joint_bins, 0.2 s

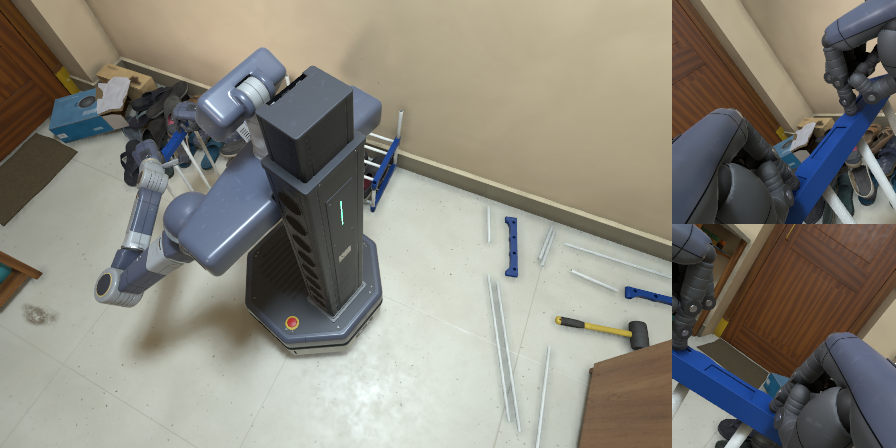R joints -36 29 33 99 20 -62 -27, 588 -15 587, 43 35 -83, 75 37 55, 0, tips 21 44 80, 18 46 124, 6 44 74, -10 40 67, -22 38 60. L joints 56 62 -91 112 19 -44 55, 553 96 586, 45 -25 -86, -82 25 -51, 0, tips 21 -44 81, 18 -45 123, 7 -43 75, -10 -40 66, -23 -39 60. Torso joints 168. Base. Camera -467 295 1586, 35 -33 -88, -75 -66 -5

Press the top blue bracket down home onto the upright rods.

128 127 128 128 128 128 128 0 128 128 128 128 126 127 128 128 128 128 128 128 128 128 128 128 128 128 128 128 128 128 0 128 128 128 128 128 128 128 128 128 128 128 128 128 128 128 129 128 128 128
